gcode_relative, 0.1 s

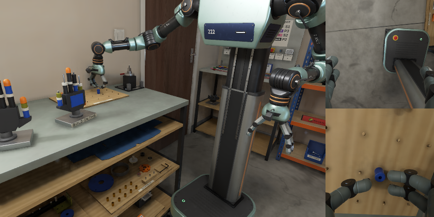R 409 -653 896, 3 -9 -100, 36 -93 9, 22, tips 0 -20 129, 12 19 131, -12 19 131. L 150 261 862, 0 0 -100, 0 -100 0, 126, tips 0 75 145, 12 -74 147, -12 -74 147. Base. Camera 897 479 1226, -63 -69 -36, -75 66 4

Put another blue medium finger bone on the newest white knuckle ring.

T1 G91 G1 X0.1 Y0.2 Z-7.6 A0.0 B0.0 C0.0 S22.4
